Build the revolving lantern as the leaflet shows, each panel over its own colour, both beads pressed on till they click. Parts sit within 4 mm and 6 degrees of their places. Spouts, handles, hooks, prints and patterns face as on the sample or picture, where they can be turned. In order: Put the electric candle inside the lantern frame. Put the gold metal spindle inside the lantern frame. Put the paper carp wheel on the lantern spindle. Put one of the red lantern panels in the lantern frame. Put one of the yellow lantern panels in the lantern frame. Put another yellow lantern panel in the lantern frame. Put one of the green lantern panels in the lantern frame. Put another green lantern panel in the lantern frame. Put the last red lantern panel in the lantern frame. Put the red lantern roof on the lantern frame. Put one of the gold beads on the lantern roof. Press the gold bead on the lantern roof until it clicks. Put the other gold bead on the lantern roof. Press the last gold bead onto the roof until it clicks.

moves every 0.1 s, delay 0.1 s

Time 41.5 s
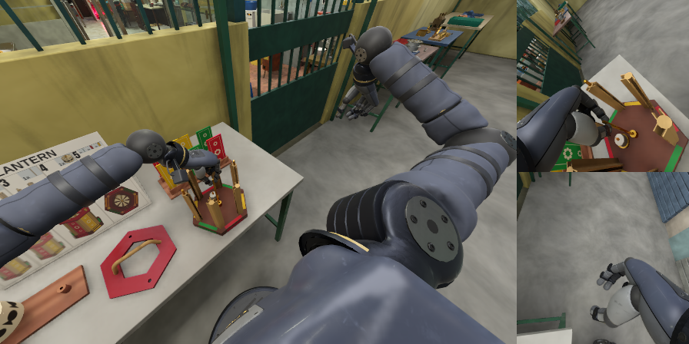C548 R580580391471595509593526528036t515521624i524572625m506572625r490540566l479539560e613559319 L468609341501600502425502434000t515462624i517444625m506457571r490460563l479460557e402562261

hold
hold
hold
hold
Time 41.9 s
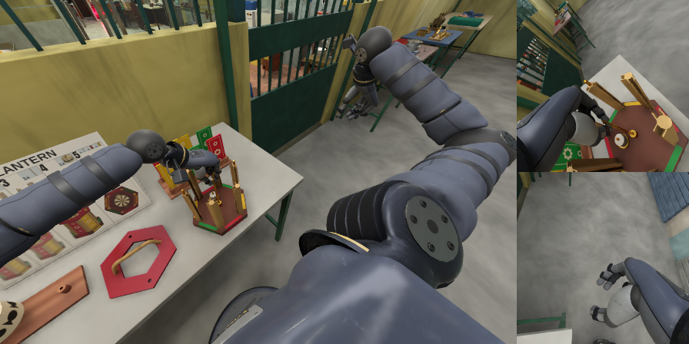C548 R580580391471595509593526527036t515521624i524572625m506572625r490540566l479539560e613559319 L468609341502600502425502434000t515462624i517444625m506457571r490460563l479460557e402562261

hold
hold
hold
hold
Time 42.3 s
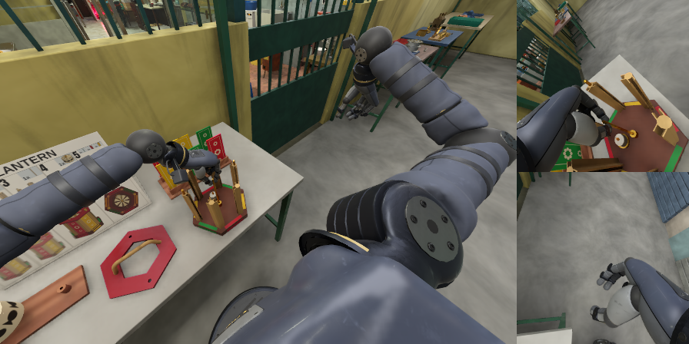C548 R580580391471595509593526527036t515521624i524572625m506572625r490540566l479539560e613559319 L468609341502600502425502434000t515462624i517444625m506457571r490460563l479460557e402562261

hold
hold
hold
hold
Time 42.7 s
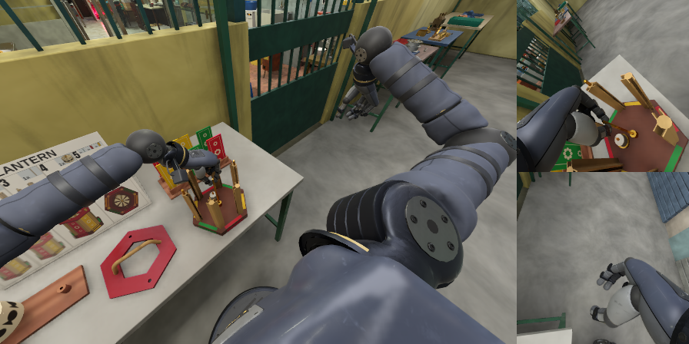C548 R580580391471595509593526527036t515521624i524572625m506572625r490540566l479539560e613559319 L468609341502600502425502434000t515462624i517444625m506457571r490460563l479460557e402562261

L500501500
L500502500
hold
L500502499
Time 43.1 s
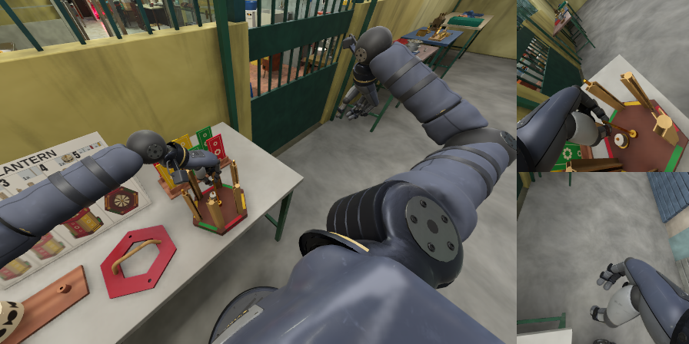C548 R580580391471595509593526527036t515521624i524572625m506572625r490540566l479539560e613559319 L468610341502600502425502434000t515462624i517444625m506457571r490460563l479460557e402562261

L500502499
L500503500
L500503500
L500503500
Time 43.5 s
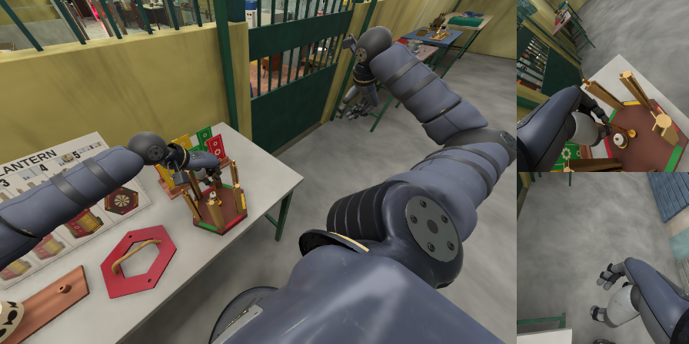C548 R580580391471595509593526528036t515521624i524572625m506572625r490540566l479539560e613559319 L468611341502600502425502434000t515462624i517444625m506457571r490460563l479460557e402563261

hold
hold
hold
L500501498
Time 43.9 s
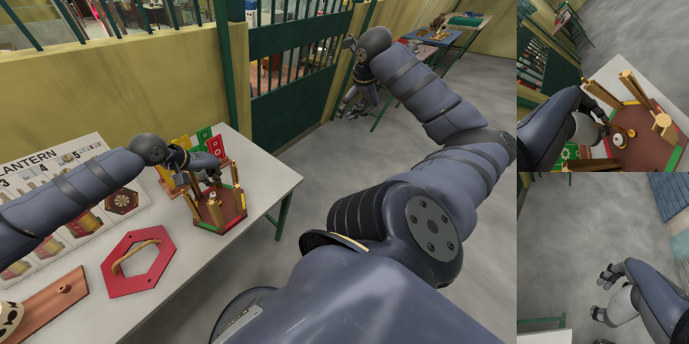C548 R580580391471595509593526528036t515521624i524572625m506572625r490540566l479539560e613559319 L468611341502600501425502434000t515462624i517444625m506457571r490460563l479460557e402563261

L500503497
L500505496
L500506496
L500506496
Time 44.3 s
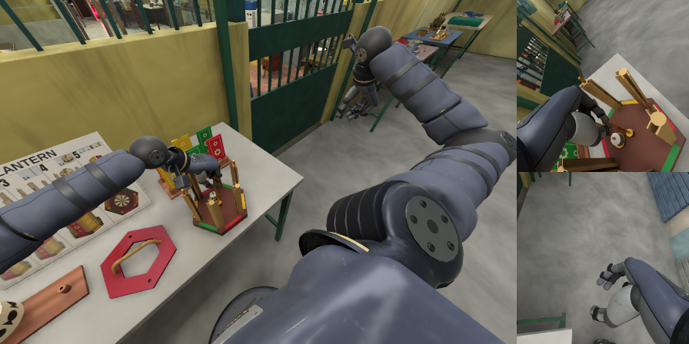C548 R580580391471595509593526528036t515521624i524572625m506572625r490540566l479539560e613559319 L468613340502600501425502434000t515462624i517444625m506457571r490460563l479460557e402564260

L500505497
L500502498
hold
hold
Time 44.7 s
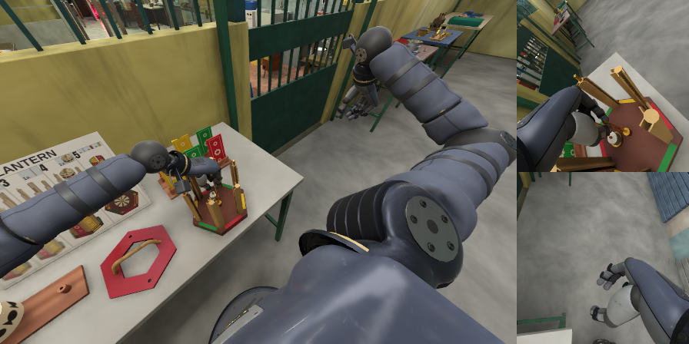C548 R580580391471595509593526527036t515521624i524572625m506572625r490540566l479539560e613559319 L468615338502600501425502434000t515462624i517444625m506457571r490460563l479460557e401565259

Lt501498500i500502500m500500499
L500500500t500499500i500501500
Lt500501500i500499500m500500501
Lt500502500i500498500m500500501
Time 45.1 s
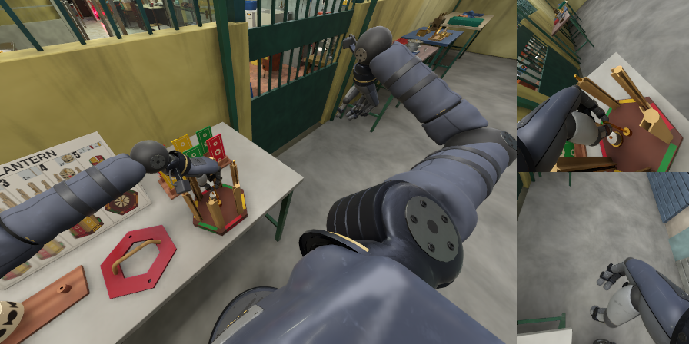C548 R580580391471595509593526527036t515521624i524572625m506572625r490540566l479539560e613559319 L468615339502600502425502434000t515463625i516444626m506457570r490460563l479460557e401565259

Lt500503500i500496500
Lt500505500i500495500
Lt500506500i499494500m500500501r500500501l500500501
Lm500500502r500500502l500500502
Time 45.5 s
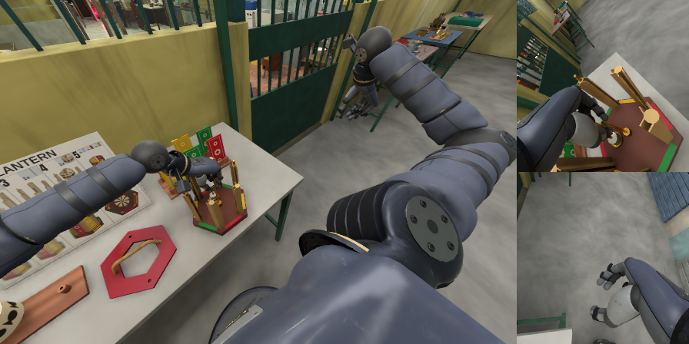C548 R580580391471595509593526527036t515521624i524572625m506572625r490540566l479539560e613559319 L468615339502600502425502434003t515466625i517440626m506457571r490460563l479460557e401565259

Lt500503500i499497500
Lm500500502r500500502
Ll500501501
hold
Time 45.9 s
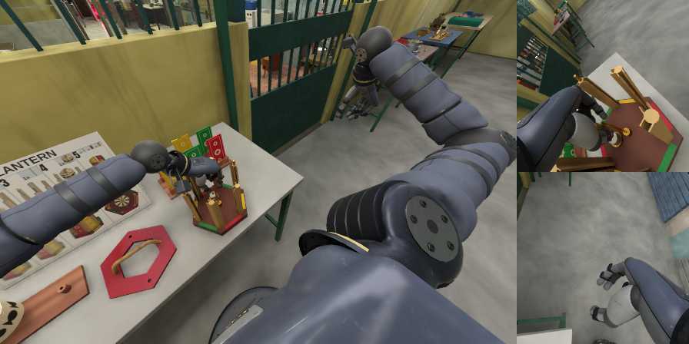C548 R580580391471595509593526527036t515521624i524572625m506572625r490540566l479539560e613559319 L468615339502600501425502434009t515470624i516436626m506457574r490460565l479460558e401565259

L500499500
L500494500
L500487500
L500477499
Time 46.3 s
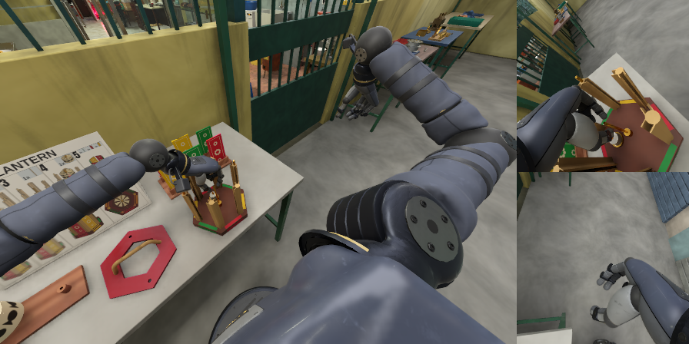C548 R580580391471595509593526527036t515521624i524572625m506572625r490540566l479539560e613559319 L468613339502600502425502434009t515470624i516436626m506456574r490460566l478461559e401565259

L500470499e499482502
L500470500e498481500
L500474500
L500482500
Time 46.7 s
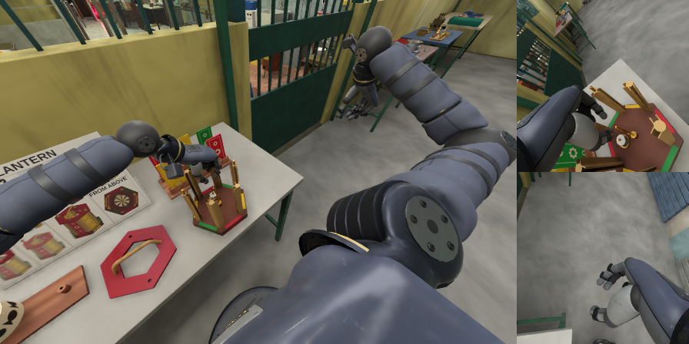C548 R580580391471595509593526527036t515521624i524572625m506572625r490540566l479539560e613559319 L468601339502600502425502434009t515470624i516436626m506456574r490460566l478461559e401558260

L500489500
hold
hold
hold
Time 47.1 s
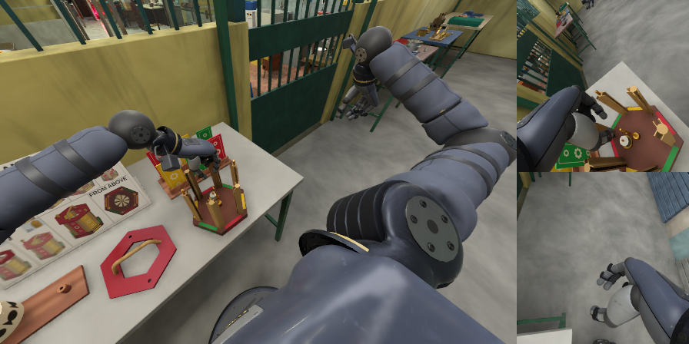C548 R580580391471595509593526528036t515521624i524572625m506572625r490540566l479539560e613559319 L468597339502600502425502434009t515470624i516436626m506456574r490460566l478461559e401555260

hold
Lt500502500i499497500
Lt500510502i500487502m499499512
Lt500525502i501474502m498487534
Lt500535499i504466499m497459547
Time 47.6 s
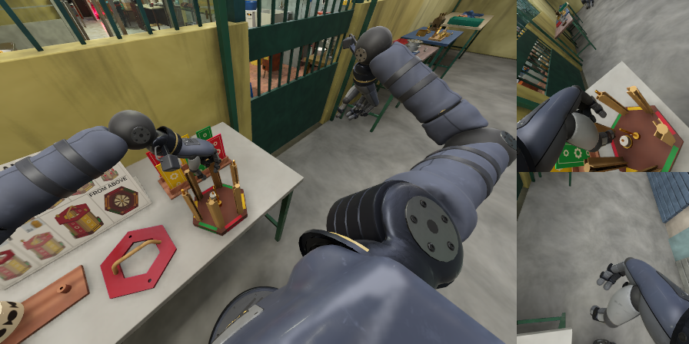C548 R580580391471595509593526527036t515521624i524572625m506572625r490540566l479539560e613559319 L468597339502600501425502434018t515476626i515428627m506457581r490460566l478461559e401556260

Lt500532497i508471497m500440538
Lm502456517
Lm503474502
Lm501490499
